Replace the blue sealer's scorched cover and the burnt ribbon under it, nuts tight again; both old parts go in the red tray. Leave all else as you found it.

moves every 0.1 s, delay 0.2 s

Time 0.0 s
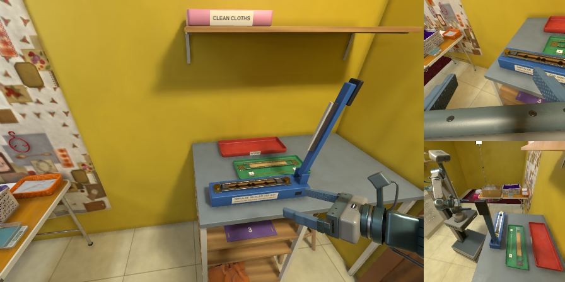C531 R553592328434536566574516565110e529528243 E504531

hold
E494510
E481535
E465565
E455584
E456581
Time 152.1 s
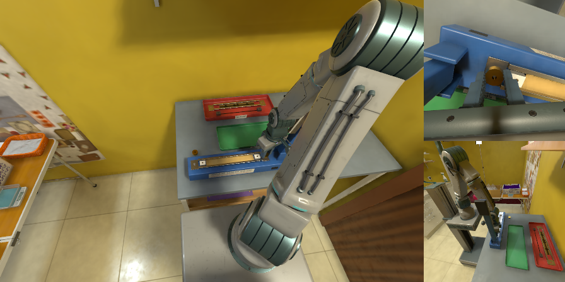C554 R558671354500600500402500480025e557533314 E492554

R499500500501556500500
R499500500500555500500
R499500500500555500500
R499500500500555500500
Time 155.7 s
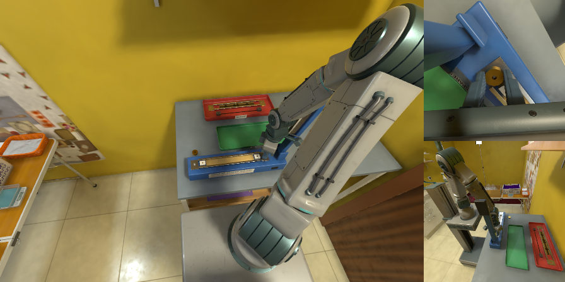C554 R558671354500600500448500414025e564535312 E492554

R500500500500555500500
R500500500500555500500
R500500500500555500500
R499500500500556500500
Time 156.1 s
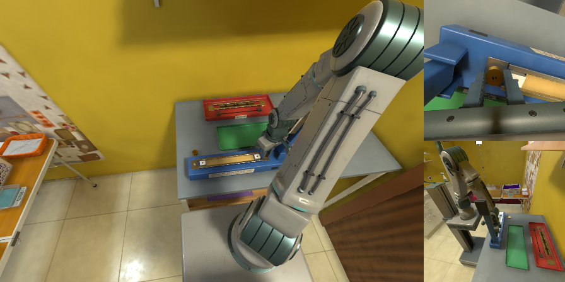C554 R558671354500600500404500471025e557533314 E492554

R499500500500556500500
R499500500500555500500
R499500500500555500500
R499500500500555500500
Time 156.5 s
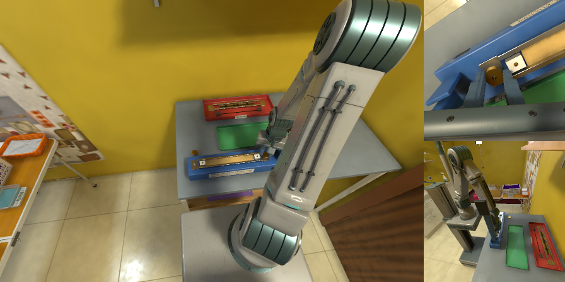C554 R558671354500600500412500547025e550533317 E492554

R499500500500555500500
R499500500500555500500
R499500500500555500500e486501504
R499500500500553500500
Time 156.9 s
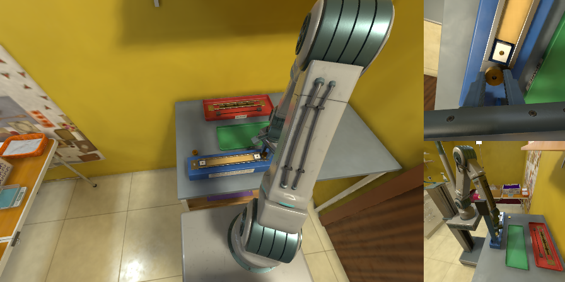C554 R558671354500600500471500596025e543533319 E492554

R499500500500545500500
R499500500500535500500
R499500501500519500500
R499500501500507500500
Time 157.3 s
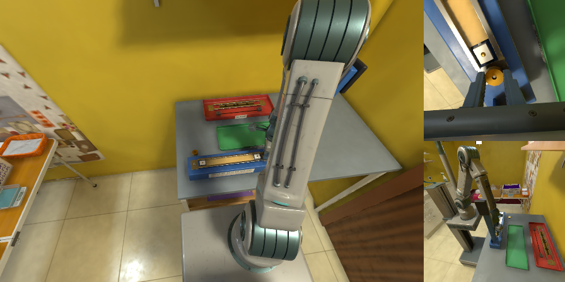C554 R558671354500600500534500594025e538533320 E492554

hold
hold
R499500501500487500511
R499500501500473500500
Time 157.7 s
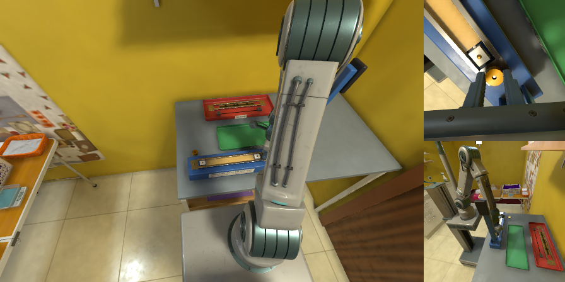C554 R558671354500600500541500591025e538533321 E492554

R500500500500459500500
R501500499500450500500
R500500499500445500500
R500500500500445500500
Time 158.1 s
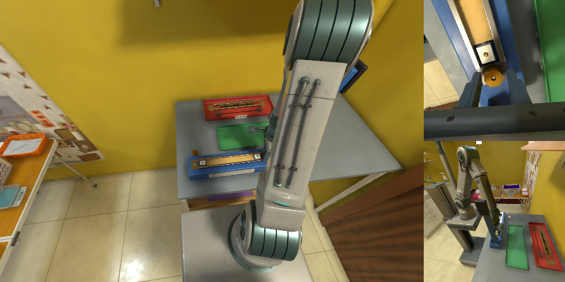C554 R558671354500600500491500600036e542533319 E492554

R500500500500445500500
R500500500500445500500
R500500500500445500500e520501495
R500500500500445500500
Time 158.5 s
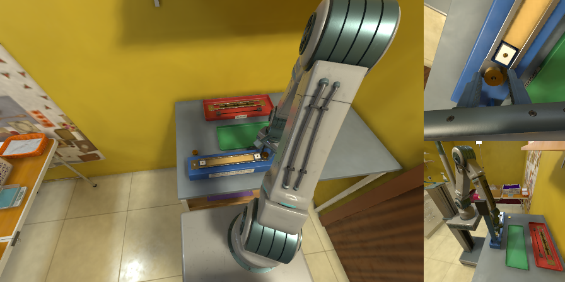C554 R558671354500600500423500564036e548532317 E492554

R501500500500445500500
R500500500500445500500
R500500500500445500500
R500500500500445500500
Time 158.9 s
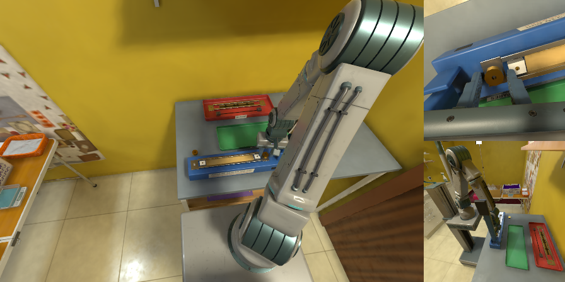C554 R558671354500600500400500491036e556533315 E492554

R500500500500445500500
R500500500499446500500
R500500500500455500500
R500500500500468500475
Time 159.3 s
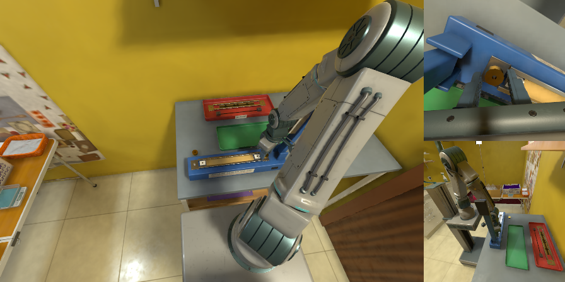C554 R558671354500600500436500423036e563534313 E492554

R500500499500493500500
R500500500500517500500
R500500500500538500500
R500500500500550500500
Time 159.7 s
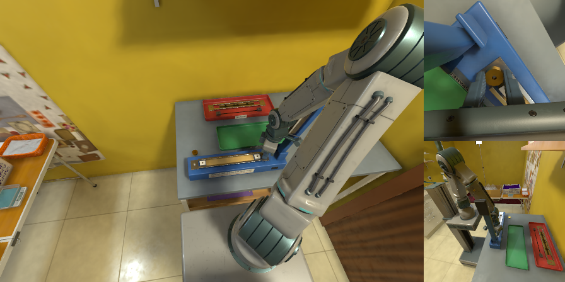C554 R558671354500600500449500414025e564535312 E492554

R500500500500555500500
R500500500500556500500
R500500500500555500500
R499500500500555500500
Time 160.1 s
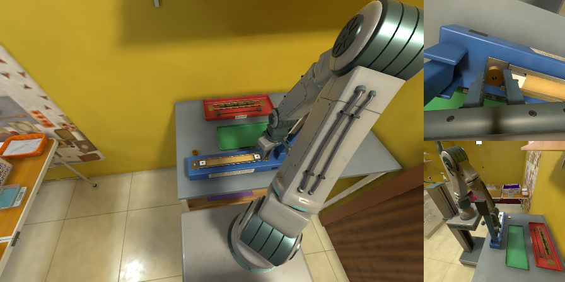C554 R558671354500600500404500471025e557533315 E492554

R499500500500555500500e485499504
R499500500500555500500
R499500500500555500500
R499500500500555500500
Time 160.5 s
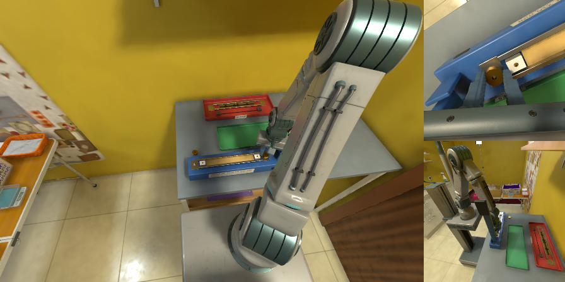C554 R558671354500600500412500547025e551533316 E492554

R499500500500555500500
R499500500500556500500
R499500500500556500500
R499500500500554500500
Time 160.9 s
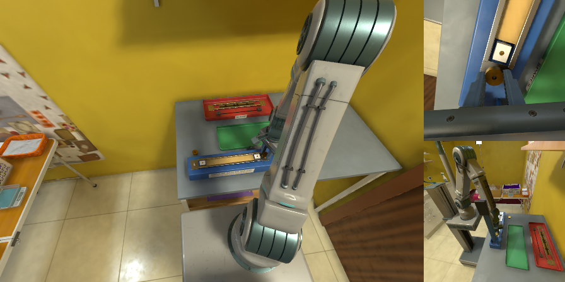C554 R558671354500600500481500598025e544533319 E492554

R499500500500545500500
R499500500500534500500
R499500501500519500500
hold
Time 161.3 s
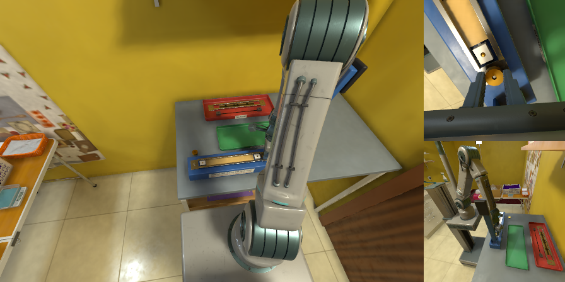C554 R558671354500600500534500594025e538533321 E492554

hold
R499500501500487500511
R499500501500473500500
R500500500500459500500e516498495
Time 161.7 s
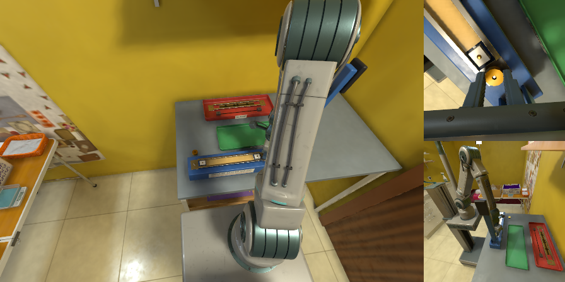C554 R558671354500600500536500593036e538533321 E492554

R500500499500450500500
R500500500500446500500
R500500500500445500500
R500500500500445500500
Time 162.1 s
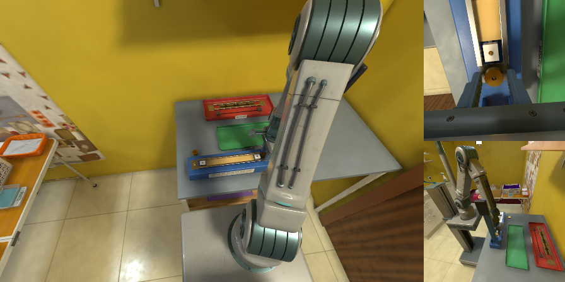C554 R558671354500600500471500596036e544533319 E492554

R501500500500445500500
R500500500500445500500
R500500500499445500500
R500500500499444500500
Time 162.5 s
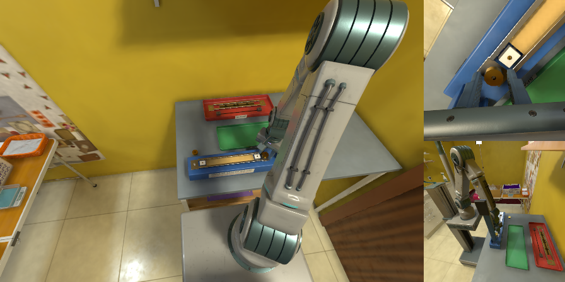C554 R558671354500600501408500539036e550533317 E492554

R500500500500444500500
R500500500500445500500
R500500499500445500500
R500500500500445500500e521504494
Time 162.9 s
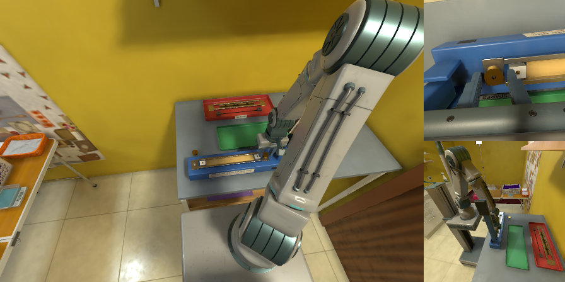C554 R558671354500600500404500471036e557533315 E492554

R500500500500447500500
R501500500500455500500
R500500500500468500475
R500500500500493500500
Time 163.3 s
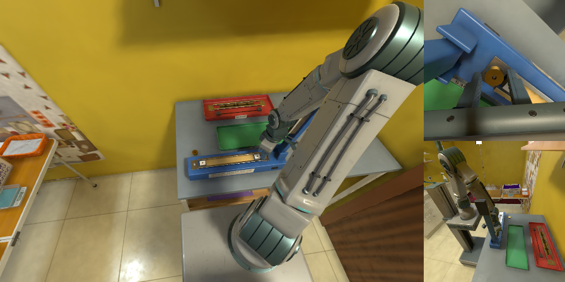C554 R558671354500600500448500415036e564535312 E492554

R499500500500517500500
R500500500500538500500
R500500500500550500500
R500500500500555500500
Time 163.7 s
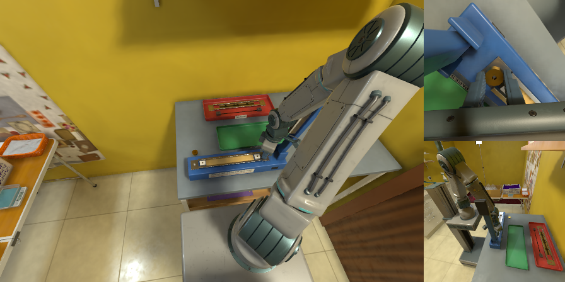C554 R558671354500600500437500423025e563534313 E492554

R500500500500556500500
R500500500500555500500
R499500500500555500500
R499500500500555500500
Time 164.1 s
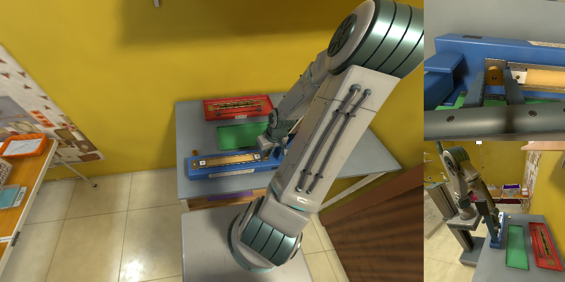C554 R558672354500600500401500490025e556533315 E492554

R499500500500556500500
R499500500500555500500
R499500500500555500500
R499500500500555500500
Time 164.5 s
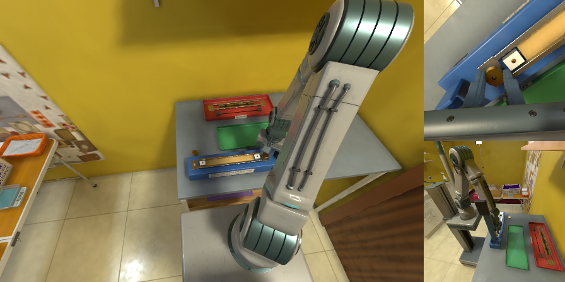C554 R558672354500600500429500570025e549533317 E492554

R499500500500555500500
R499500500500555500500
R499500500500554500500e488501503
R499500500500546500500
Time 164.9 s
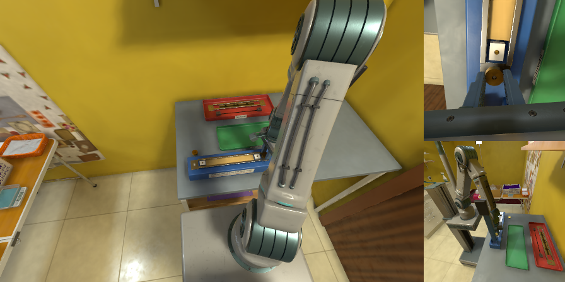C554 R558672354500600500490500599025e542533320 E492554

R499500500500534500500
R499500501500519500500
hold
hold
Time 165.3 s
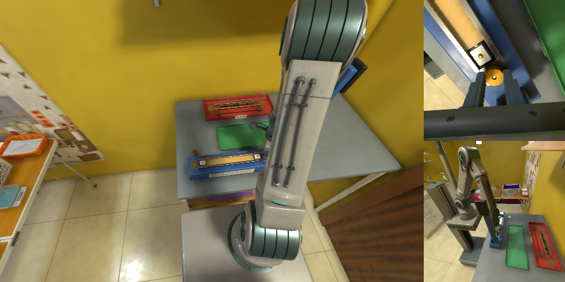C554 R558671354500600500539500592025e538533321 E492554

hold
R499500501501487500511
R499500501501474500500
R499500500500459500500
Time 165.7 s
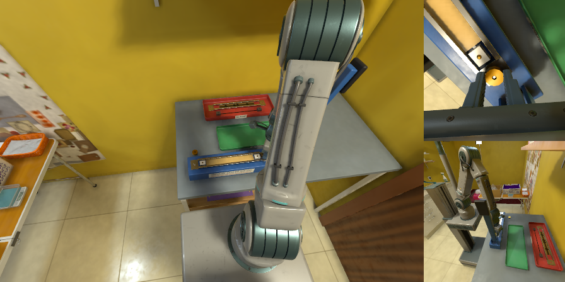C554 R558671354500600500536500593027e539533321 E492554

R500500500500450500500
R500500500500445500500
R500500500500444500500
R500500500500444500500
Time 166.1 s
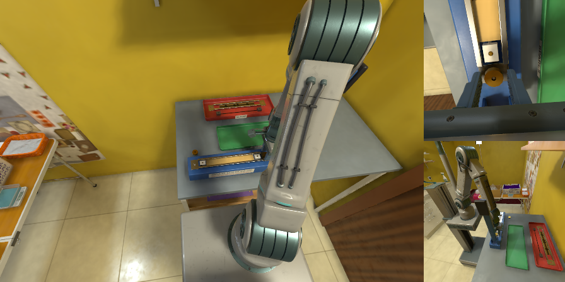C554 R558671354500600500472500596036e544533319 E492554

R500500500500445500500
R500500500499445500500
R500500500499445500500
R500500500500445500500
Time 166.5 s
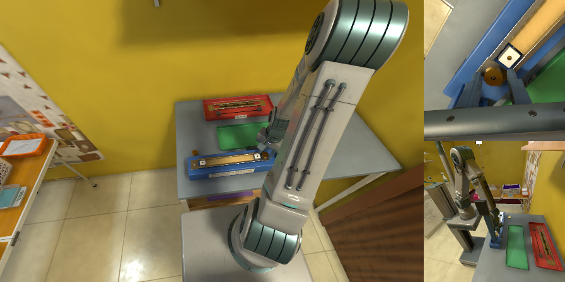C554 R558671354500600500412500548036e550533317 E492554

R501500500500445500500
R500500499500445500500
R500500500500445500500
R500500500500445500500e522503494
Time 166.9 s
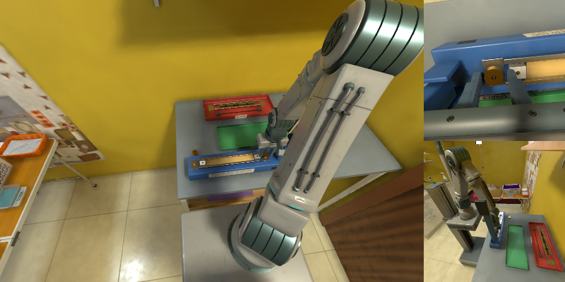C554 R558671354500600500404500472036e557533315 E492554

R500500500500446500500
R501500500500455500500
R500500500500468500475
R500500500500493500500
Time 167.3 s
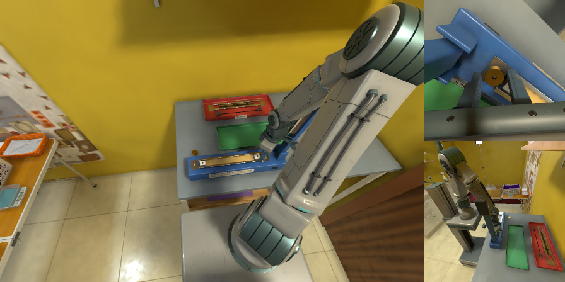C554 R558672354500600500448500415036e565535312 E492554

R500500500500517500500
R500500500500538500500
R500500500500550500500
R500500500500555500500
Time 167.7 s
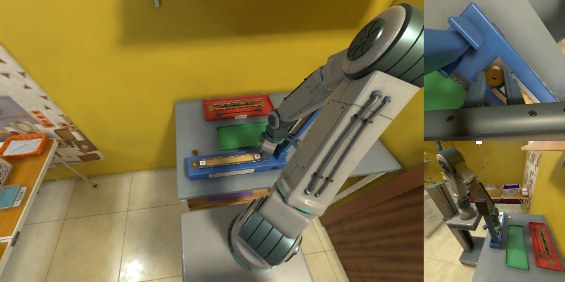C554 R558672354500600500437500423025e563535313 E492554

R500500500500556500500
R500500500500556500500
R500500500500555500500
R499500500500555500500
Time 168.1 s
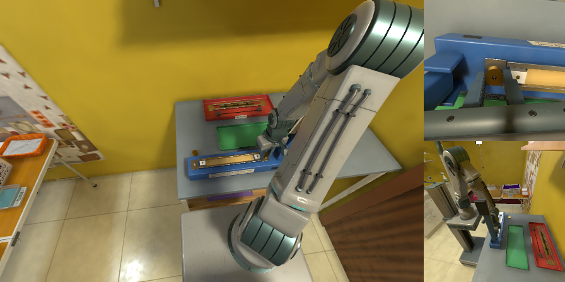C554 R558672354500600500400500490025e556533315 E492554

R499500500500555500500
R499500500500555500500
R499500500500555500500
R499500500500555500500
